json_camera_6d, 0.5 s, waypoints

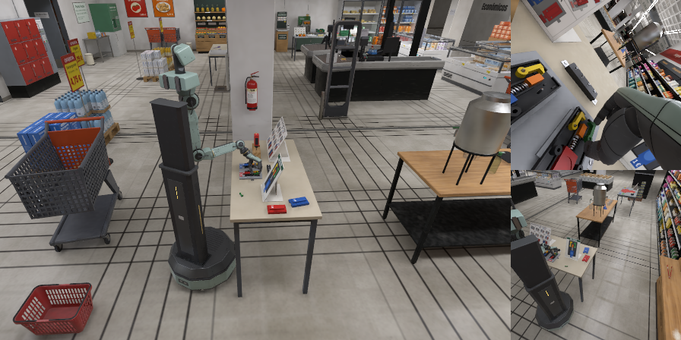R 5 16 2331, 3 97 23, 100 -4 6, 22, tips 19 28 148, 20 85 150, 8 54 76, -13 51 67. Base. Camera 2133, 0 -85 -52
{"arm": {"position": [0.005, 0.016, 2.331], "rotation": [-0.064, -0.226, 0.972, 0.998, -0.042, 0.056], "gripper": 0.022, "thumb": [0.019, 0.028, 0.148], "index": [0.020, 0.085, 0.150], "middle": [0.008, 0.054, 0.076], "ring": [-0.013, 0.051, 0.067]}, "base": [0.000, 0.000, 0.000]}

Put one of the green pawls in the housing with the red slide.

{"arm": {"position": [0.005, 0.020, 2.333], "rotation": [-0.064, -0.226, 0.972, 0.998, -0.043, 0.056], "gripper": 0.007, "thumb": [0.020, 0.036, 0.147], "index": [0.021, 0.077, 0.148], "middle": [0.008, 0.054, 0.076], "ring": [-0.013, 0.051, 0.068]}, "base": [0.000, 0.000, 0.000]}
